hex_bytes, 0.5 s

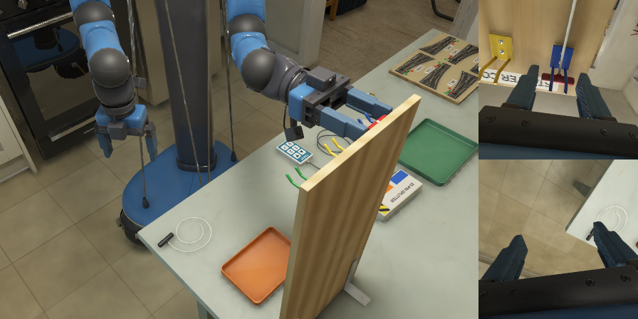R -244 680 692, 0 100 0, 99 0 -11, 94. L 196 414 483, 70 -7 -72, 72 0 70, 54. Camera 867, 0 71 70, 100 0 0

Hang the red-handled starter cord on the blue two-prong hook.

8008008008008008000007FC7FD7CF800800800476
